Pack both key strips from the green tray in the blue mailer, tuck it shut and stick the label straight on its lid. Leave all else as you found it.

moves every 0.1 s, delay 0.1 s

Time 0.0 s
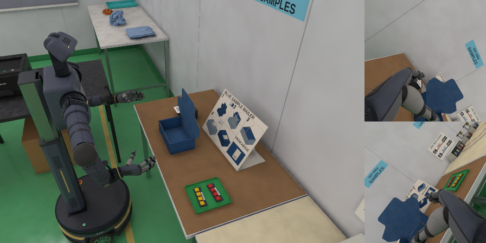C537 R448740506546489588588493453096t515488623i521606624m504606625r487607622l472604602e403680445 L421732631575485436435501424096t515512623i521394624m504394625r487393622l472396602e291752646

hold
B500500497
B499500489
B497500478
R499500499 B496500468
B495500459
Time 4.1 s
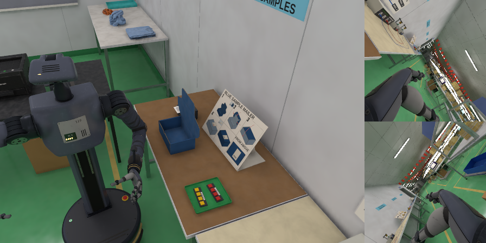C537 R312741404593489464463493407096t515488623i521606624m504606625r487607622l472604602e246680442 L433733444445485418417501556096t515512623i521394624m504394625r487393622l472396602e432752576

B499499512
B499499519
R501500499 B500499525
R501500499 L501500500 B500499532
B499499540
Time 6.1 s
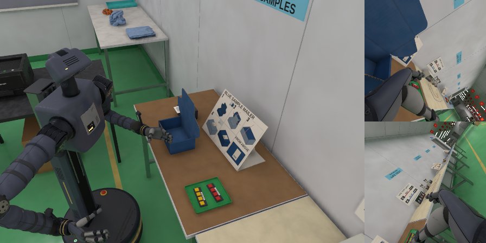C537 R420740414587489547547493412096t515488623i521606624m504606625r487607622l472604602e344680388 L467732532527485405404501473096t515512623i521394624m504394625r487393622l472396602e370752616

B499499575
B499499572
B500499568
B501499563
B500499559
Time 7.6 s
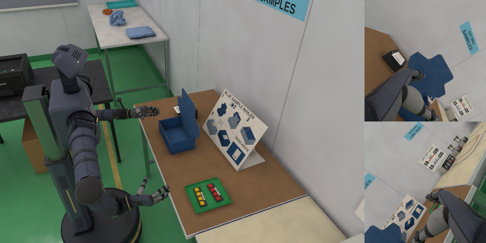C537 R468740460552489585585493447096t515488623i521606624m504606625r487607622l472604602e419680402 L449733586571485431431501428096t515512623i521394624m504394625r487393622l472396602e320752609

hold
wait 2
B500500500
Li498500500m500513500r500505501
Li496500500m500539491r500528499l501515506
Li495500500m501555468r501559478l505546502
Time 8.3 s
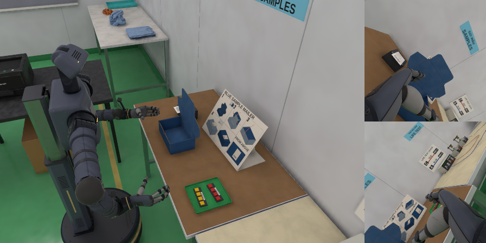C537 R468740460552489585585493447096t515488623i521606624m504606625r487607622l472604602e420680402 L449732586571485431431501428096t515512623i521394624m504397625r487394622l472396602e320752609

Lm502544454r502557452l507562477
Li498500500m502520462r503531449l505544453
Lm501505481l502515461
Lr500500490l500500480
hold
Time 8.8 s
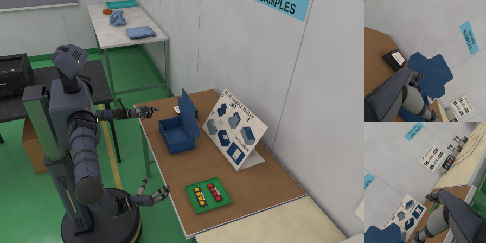C537 R468740460552489585585493447096t515488623i521606624m504606625r487607622l472604602e420680402 L449732586571485431431501428072t515512623i515395624m506456576r490460569l478462566e320752609

Lr500500499l501500498
Ri498500500m500487500r500495501 Ll501500499
Ri496500500m500461491r500472499l501485506
Ri495500500m501444468r501441477l505454502
Rm502456454r502443452l507438477
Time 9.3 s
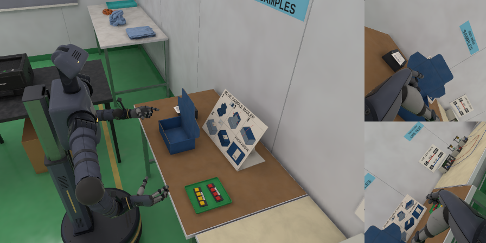C537 R468740460552489585585493447093t515488623i519605624m504587624r487596623l472600604e420680402 L449732586571485431431501428072t515512623i515394624m506456575r490460566l479461560e320752609

Ri498500500m502480462r504469449l505456453
Rl502485461
Rm500499494l501500480
Rr500501497
Rm500500499l501500498
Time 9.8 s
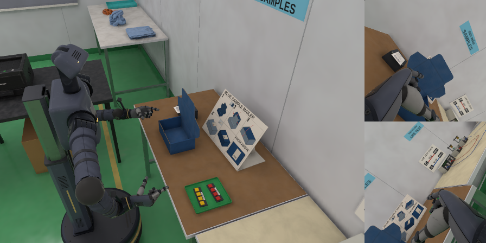C537 R468740460552489585585493447072t515488623i515605624m506544575r490540567l478539562e420680402 L449732586571485431431501428072t515512623i515394624m506456575r490460566l479461560e320752609

R501501501499500500500l500500499
R503502503498499500500
R506504506496498501500
R509506508493497501500
R512508510491496501500
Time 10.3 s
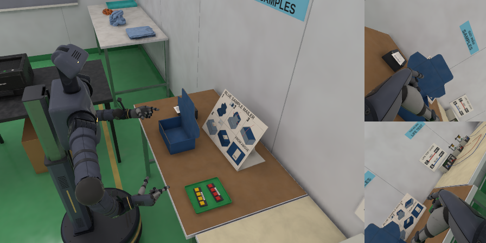C537 R469742462550492586586492449072t515488623i515606624m506544574r490540566l479539560e419680402 L449732586571485431431501428072t515512623i515394624m506456575r490460566l479461560e320752609

R514509511490496501500
R516510512488495501500
R518512514486494502500
R520512514484494502500
R521512514483494501500
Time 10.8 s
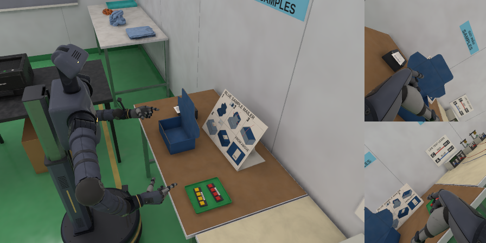C537 R477748469542511590590484460072t515488623i515606624m506544574r490541566l479539560e419681402 L449732586571485431431501428072t515512623i515394624m506456575r490460566l479461560e320752609

R522512513481493501500
R522512512480492501500
R523511510479491501500
R523509508478491501500
R523507505477491501500
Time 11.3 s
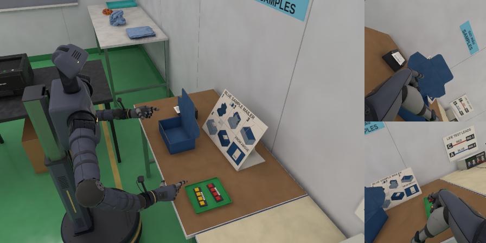C537 R490757476527548584595474484072t515488623i515606624m506544574r490541566l479539560e419683402 L449732586571485431431501428072t515512623i515394624m506456575r490460566l479461560e320752609

R522505502477491501500
R522502498477491501500
R520500496477490501500
R520498492478491501500e503503501 Le500500499
R525496487480493502500e505511503
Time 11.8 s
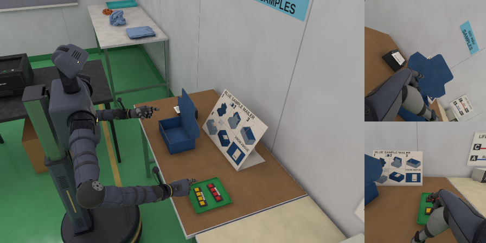C537 R501759475514577562596474511072t515488623i515606624m506544574r490541566l479539560e419685402 L449732586571485431431501428072t515512623i515394624m506456575r490460566l479461560e320752609

R538497483484497502500e514515507
R547499484489500503500
R554497485490500504500
R548493492494499505500e528526520
R537492499497498505500e526519520
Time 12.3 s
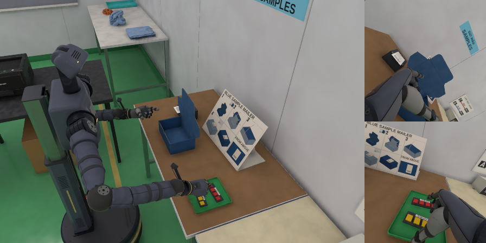C537 R521759467505592540596484523072t515488623i515606624m506544574r490541566l479539560e427696407 L449732586571485431431501428072t515512623i515394624m506456575r490460566l479461560e320752609

R529488504498497505500
R523487508499496505500
R519486510501495505500
R514487511501494504500
R511487511501495503500
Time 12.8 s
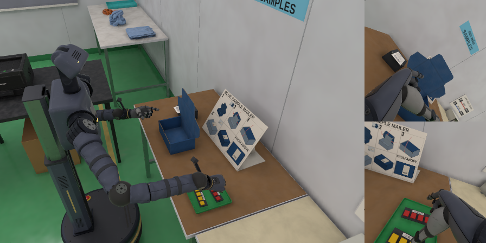C537 R536753469492592538595496530072t515488623i515606624m506544574r490541566l479539560e441704419 L449732586571485431431501428072t515512623i515394624m506456575r490460566l479461560e320752609

R508488510502495503500
R505490509502496503500
R503492507501497502500
R502495504
R501498501500499500500
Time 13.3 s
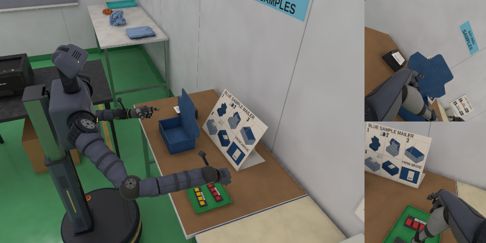C537 R540747474484591539592500538072t515488623i515606624m506544574r490541566l479539560e449705426 L449732586571485431431501428072t515512623i515394624m506456575r490460566l479461560e320752609

R500500500
hold
hold
R500505500t500502501i500498501 L501500503503500499500t500498501i500502501
R500512499t500510502i500490502 L503500506506501498500t500490502i500510502
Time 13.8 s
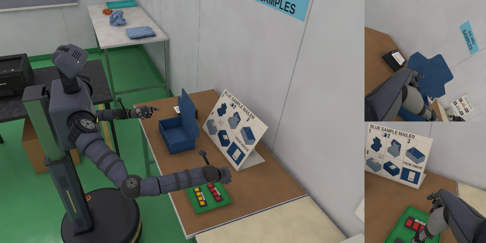C537 R540747475483591539592500539072t515488623i515606624m506544574r490541566l479539560e449705427 L449732586571485431431502428072t515512623i515395624m506456575r490460566l479461560e320752609

R500521500t500512501i500488501 L507500510510501497500t500488501i500512501
R500528500t500513501i500490500 L509500514514501496500t500487501i500510500
R500531501t500508500i500494499 L510500516517502495500t500492500i500506499
R500529500i500491499e500508505 L510501517517502495500i500509499
R499522500t500503498i500489500 L510500517517502495500t500497498i500511500
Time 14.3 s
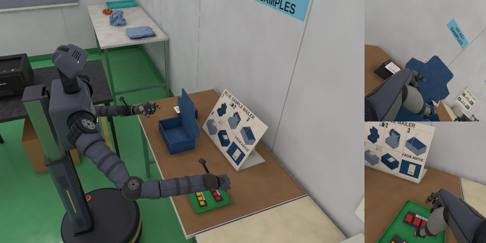C537 R540762475483591539592500539047t515504625i515588626m506544574r490541566l479539560e449710430 L454733594568500427430527434047t515496625i515412626m506456575r490460566l479461560e327749624

R500514500t500509500i500489500 L510500516518502495500t500491500i500511500
R500507500t500511500i500495500 L510500516518501495500t500489500i500512500
Rt500502500i500497500 L510500516517501495500t500489500i500512500
Rt501512499i501485498m500500498r500500498l500500498 L509500516517502495500t500491500i500512500
Rt500503500i500499500m500499500r500499500l501500500 L509500516518502495500t500491500i500512500
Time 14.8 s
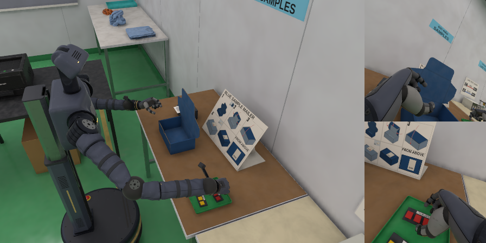C537 R540766475483591539592500539033t515512625i515577625m506544574r490541566l478539560e449712431 L459734602567516427432552449026t515484625i515430626m506457575r490460566l479461560e332744635

Rt500503500m500500501r500500501 L510500516518502495500t500490500i501512500
Rm500500501l500500501 L510501516517502495500t500489500i500506500
L510500516517501495500t500488500i500504500
L510500516518501495500t500496499i500503499
L510500516518502495500t501492497i502512496m500500498r500500498l500500498
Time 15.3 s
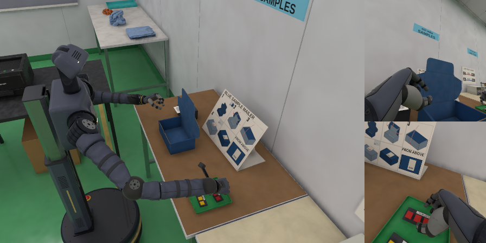C537 R540766475483591539592500539028t515517625i515577625m506543574r490540566l478539560e449712431 L465735612567534434437572472004t515468625i516442626m506457575r490460566l479461560e339737645

L510500516517502495500t500497500i500501500m500500499r501500500l500500499e512491509
L510500515517502495500m500500501e511493508
L509501515518502495500t499499501m500500501r500500501
L509501515518502495500t500494498i501505498r500500499
L510500515517501495500t500498500i500499500r499500500l500500501
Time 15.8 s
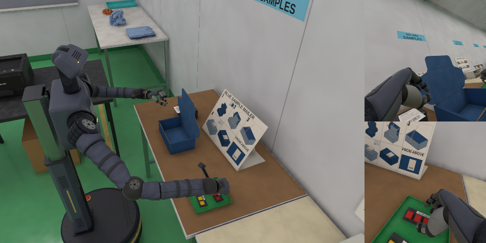C537 R540766475483591539592500539028t515517625i515577625m506543574r490540566l478539560e449712431 L471736621569548445444583502000t515464624i516445625m506457574r490460566l478461559e346732651

L509501515517501495500
L508500514516502495500
L506500510511501497500t500501500
L504501506507500498500
L502500503504500499500
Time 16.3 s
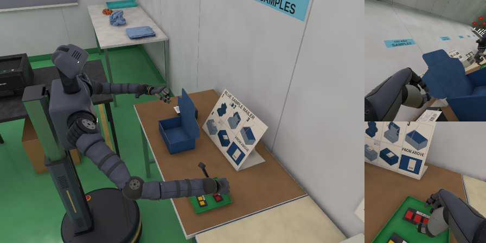C537 R540766475483591539592500539028t515517625i515577625m506543574r490540566l478539560e449712431 L475736628572556458451583527000t515463624i516444625m506457574r490460566l478461560e352728654

hold
hold
hold
R500501499
R500503499
R499505499500501500500
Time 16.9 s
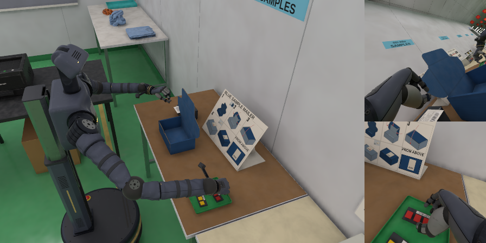C537 R540766474483591539592500539028t515517625i515577625m506543574r490540566l478539560e449712431 L475736629572556459452583528000t515463624i516444625m506457574r490460566l478461560e352728655

R499506499
R500506499
R500505499
R500505499
R500505500
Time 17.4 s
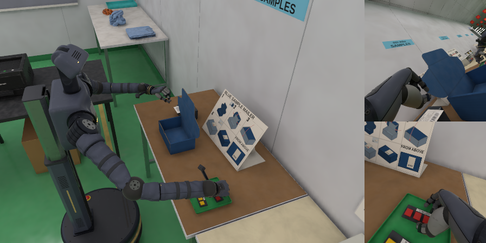C537 R540770474484591539592500538028t515517625i515577625m506543574r490540566l478539560e449713431 L475736629572556459451583528000t515463624i516444625m506457574r490460566l478461560e352728654

R500505500
R500505499
R500505499
R500506500
R500500500t499500500
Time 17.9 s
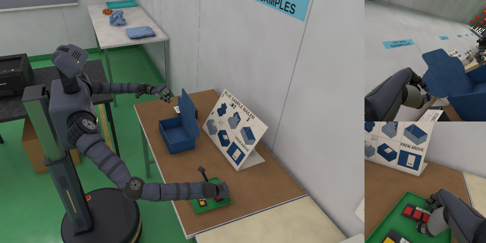C537 R540772474484591539592500538028t516517625i515577625m506543574r490540566l478539560e449714432 L475736629572556459452583528000t515463624i516444625m506457574r490460566l478461560e352728655

Rt498500500
R500500500
hold
hold
hold
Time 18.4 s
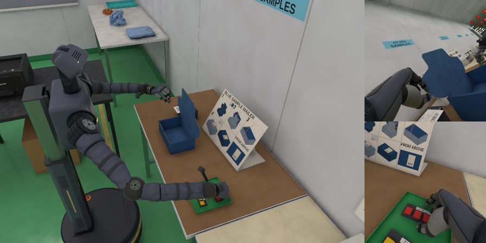C537 R540772474484591539592500538028t515517624i515577625m506543574r490540566l478539560e449714432 L475736629572556459452583528000t515463624i516444625m506457574r490460566l478461560e352728654

Rt500504500i500496500
Rt500512500i500488500
Rt500512500i500488500
Rt500512500i500491500
Rt500504498i501494498r500500499l501500499
Rt500505498i501493498m500500498r500500497l501500498
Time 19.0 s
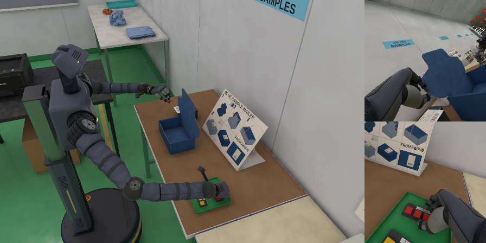C537 R540771474484591539592500538017t515524625i515569626m506543574r490540566l478539560e449714432 L475736629572556459452583528000t515463624i516444625m506457574r490460566l478461560e352728655

Rt500510497i501489497m500500497l501500497
Rt500511498i501488498m500500497r500500497
R499502500t500512497i501488497m500500497r500500497l500500497
Rt500513497i501487496m500500497r500500497
Rt500514497i502486496m500500497l500501498
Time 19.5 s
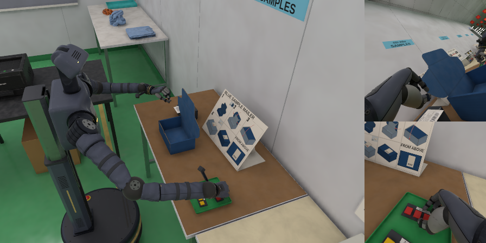C537 R540771474484591539592500538012t516527624i515565626m506544571r490540562l479539556e449714432 L475736629572556459452583528000t515463624i516444625m506457574r490460566l478461560e352728654

Rt500515496i502485495m500500497r500501498l500501498
Rt501516496i503483495m500500497r500501498
Rt501517495m500500497r500501498l500501498
R500499500t501518495i503481494r500501498
R499495501m500501498l500501498
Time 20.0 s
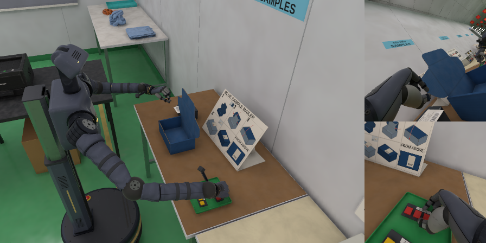C537 R540771474484591539592500538011t516528624i516565626m507544565r490541558l478541553e449714432 L475736629572556459452583528000t515463624i516444625m506457574r490460566l478461560e352728654

R499487502t500515496i501484495m500501498r499501498
R498478505t500510498i501489497l500501499
R495470512t500508498i501491497
R492466519r500501500
R487469527500500499500t500509498i501490498
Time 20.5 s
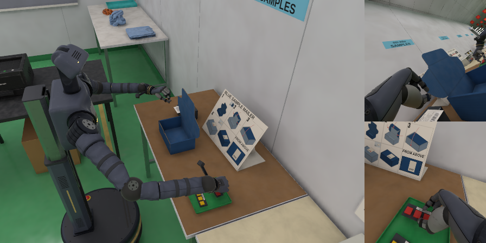C537 R538762476484591539592500538012t516528625i515565626m507545563r490542556l478542551e448711428 L476736628572556459452583528000t515463624i516444625m506457574r490460566l478461560e352728655

R482473533t500511497i501488497
R477481537501501500500t500513496i502486496
R473487539501501500500t500514496i502485495r500500499e496493493
R471491540t501516496i503483495e498493495
R471491541501500499500t501518495i503481494e500498499
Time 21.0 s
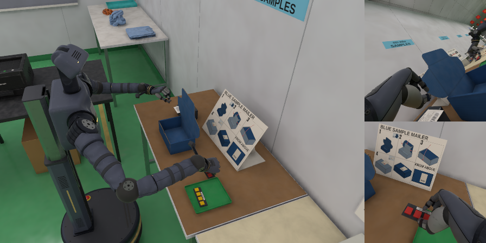C537 R528749495486591539593499537012t516528624i515565626m507545563r490543556l478542551e445706423 L475736629572556459452583528000t515463624i516444625m506457574r490460566l478461560e352728654

R471492541
R471492541
R472492541
R472492542501501499500
R473493543
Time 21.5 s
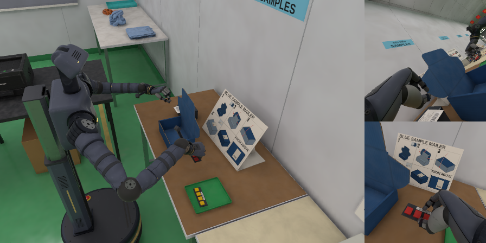C537 R512745518487591540593497537012t516528624i515565626m507545563r490543556l478542551e447707425 L475736629572556459452583528000t515463624i516444625m506457574r490460566l478461560e352728654

R476495544
R480497546500500500500
R483500547500500499500t500515496i502484495
R484501548t500510498i501489497e516512537
R485501548500501499500t500508498i501491497e516510541
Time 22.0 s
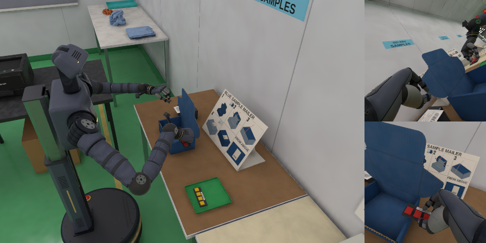C537 R500743543489591541593495536012t516528624i515565626m507545563r490543556l478542551e454714439 L476736629572556459451583528000t515463624i516444625m506457574r490460566l478461560e352728655

R486500548
R486501547
R489503543501500499500r500500501
R493506539
R496509534500501499500
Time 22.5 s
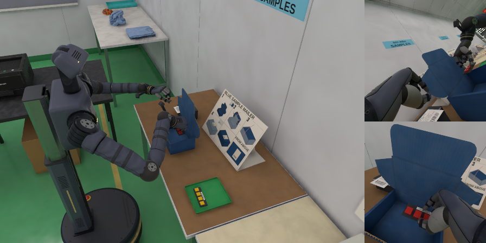C537 R492744570490591541593494535012t516528624i515566625m507545563r490543556l478542551e461720463 L475736629572556459451583528000t515463624i516444625m506457574r490460566l478461560e352728654

R498510529
R499508520e501502518
R499504512501500499500
R500501506
hold
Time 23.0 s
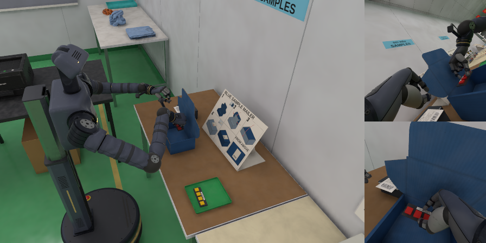C537 R491748584492591541594493535012t516528624i515566625m507545563r490543557l478542551e461723476 L475736629572556459451583528000t515463624i516444625m506457574r490460566l478461560e352728655

hold
R500500499m500500501
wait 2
R501504501
R501510502
R502518503
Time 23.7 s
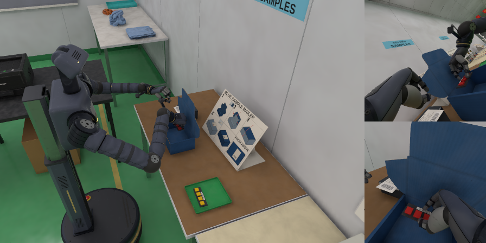C537 R491749584492590542594493534012t516528624i515566625m507544564r490543557l478542551e461723476 L475736629572556459452583528000t515463624i516444625m506457574r490460566l478461560e352728655

R502524504
R502528503
R501530501
R500527500e494508500
R499523500
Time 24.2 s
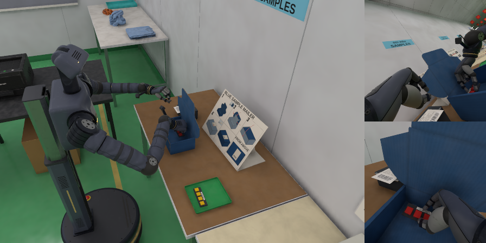C537 R492764586491591542594493535012t516528624i515566625m507544564r490543557l478542551e457729477 L475736629572556459451583528000t515463624i516444625m506457574r490460566l478461560e352728655

R500518500
R500513500
R500507499
R500504500t500508498
Rt500504499i501494499m500500502r500499502l501499502
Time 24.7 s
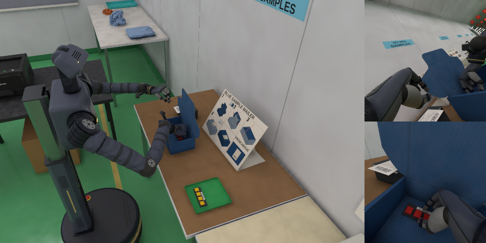C537 R492771586492590542594493535012t516528624i515566625m507545564r490543557l478542551e455732478 L475736629572556459452583528000t515463624i516444625m506457574r490460566l478461560e352728655

Rt499498500i501500500m500500504r500497504l500499503
Rt499494500i500505500m500499508r500499505l501498507
Rt499493501i500506500r500499503
Rt499493501m499501504r500500502
Rt498493501i500501500m500500502r500500502
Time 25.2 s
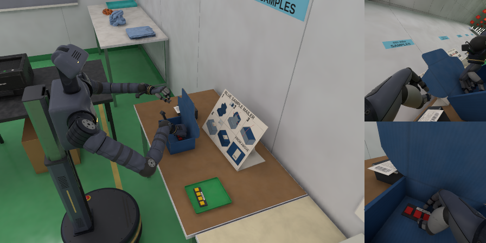C537 R493771586492590542594493534016t516526624i515571626m507543572r490540562l479540558e455732478 L475736629572556459452583528000t515463624i516444625m506457574r490460566l478461560e352728654

Rt498493500m500500502r500500502l500500501
Rt498495500r500500502
Rt498496500r500500502
Rr500500502
R499501499
Rt497497501
hold
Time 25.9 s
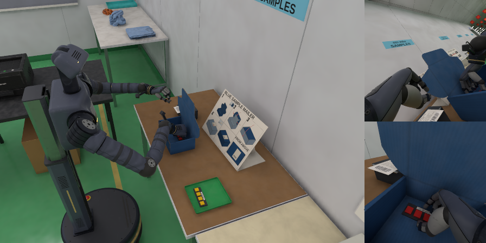C537 R492771586492590542594493534021t516521624i515572626m506544574r490540566l479540559e455732478 L475736629572556459452583528000t515463624i516444625m506457574r490460566l478461560e352728654

R500498499t497497500
R500492499t497493500i500503500
R498481498
R496470495t502498500i500504500
R495462491t502501500e510485491
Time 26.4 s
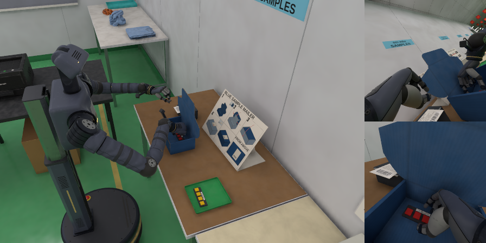C537 R491764585492590542594493534029t513515625i515575626m506544574r490540566l479540559e457730476 L476736629572556459451583528000t515463624i516444625m506457574r490460566l478461560e352728655

R494458486e511482487
R497462477
R500469468499500501500
R505477460
R510485456500501501500
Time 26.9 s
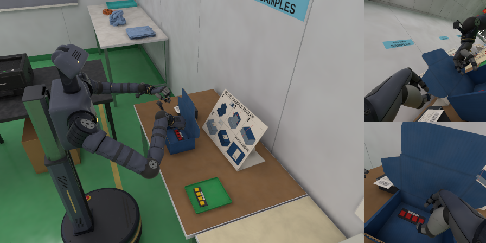C537 R490746573492591541594493534028t515517625i515576626m506544574r490540566l479540559e460723467 L475736629572556459452583528000t515463624i516444625m506457574r490460566l478461560e352728654

R514491454500501502500e495486457
R516496453
R517499452500501501500
R518500452
R517501453499501501500
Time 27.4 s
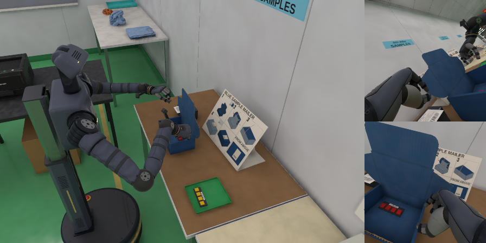C537 R500742544491590542595495532028t515517625i515576626m506544574r490540566l479540559e454715440 L475736629572556459452583528000t515463624i516444625m506457574r490460566l478461560e352728655

R516502453
R515504452500501501500
R513505452500501501500e481481468
R512506452
R512506451500501501500
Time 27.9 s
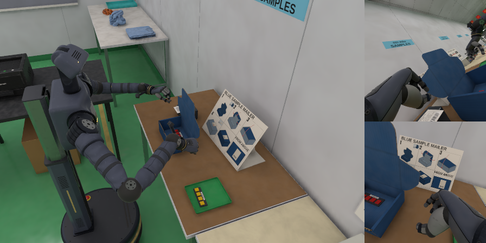C537 R507744520490591541595496531028t515517625i515576626m506544574r490540566l479540559e446708425 L475736629572556459452583528000t515463624i516444625m506457574r490460566l478461560e352728654

R511508451
R511508452499501501500
R512507452
R512507452500501500500
R511509453500502501500
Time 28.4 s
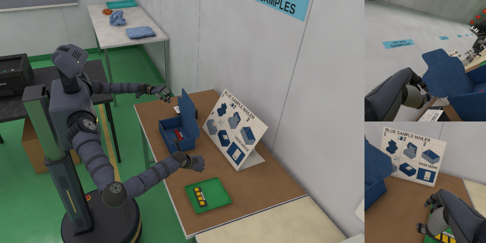C537 R513748492490591541596498529028t515517625i515576626m506544574r490540566l479540559e436699413 L475736629572556459452583528000t515463624i516444625m506457574r490460566l478461560e352728654

R510512456
R510517464
R509523472500501500500
R507527478499501501500
R506527482499501501500
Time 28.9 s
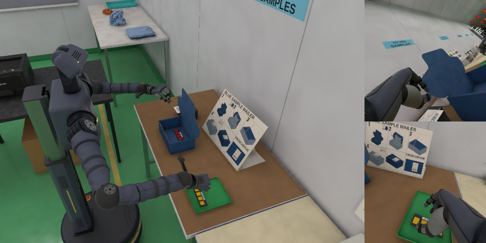C537 R518758472490591541596499527028t515517625i515576626m506544574r490540566l479540559e431697409 L475736629572556459452583528000t515463624i516444625m506457574r490460566l478461560e352728654

R505521487
R503514492
R501506496
hold
hold
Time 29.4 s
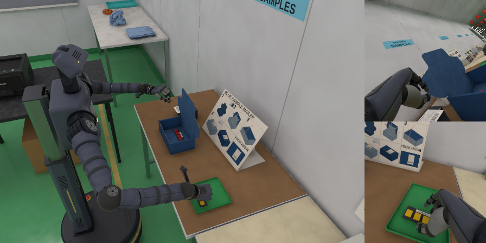C537 R520766467489591541597500526028t515517625i515576626m506544574r490540566l479540559e432701411 L475736629572556459451583528000t515463624i516444625m506457574r490460566l478461560e352728654

R500500501
hold
R500502500
R500504500
R500507501
R500509501500501500500
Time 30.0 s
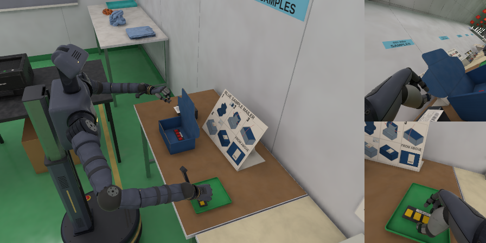C537 R520767467489591541597500526028t515517625i515576626m506544574r490540566l479540559e432701411 L475736629572556459452583528000t515463624i516444625m506457574r490460566l478461560e352728654

R500509500
R500508499
R500505499
R500503500
hold
